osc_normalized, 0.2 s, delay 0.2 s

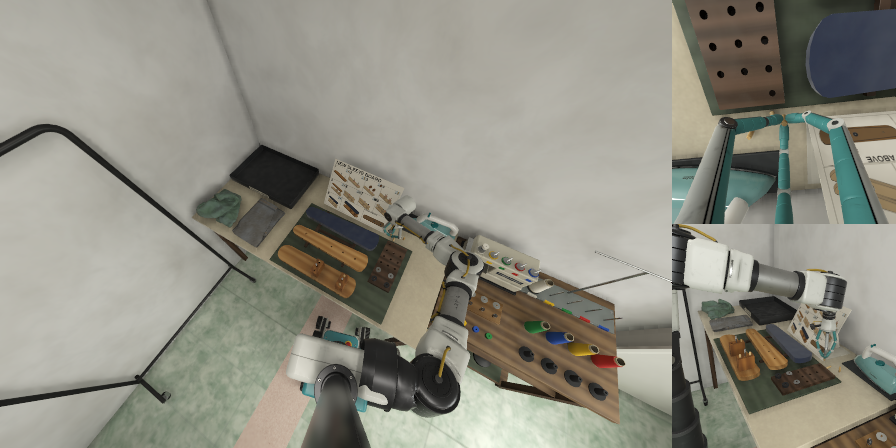R 668 -159 864, 1 0 -100, 79 61 0, 4, tips 0 -8 199, 8 4 199, -8 5 199. Base. Camera 44 8 1992, 48 12 -87, 23 -97 0

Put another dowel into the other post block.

[-0.168, 0.200, 0.127, 0.001, -0.009, -0.087, 0.95, 0.000, 0.000, 0.000, 0.000, 0.000, 0.000, 0.000, 0.000, 0.000, 0.000, 0.000, 0.000]
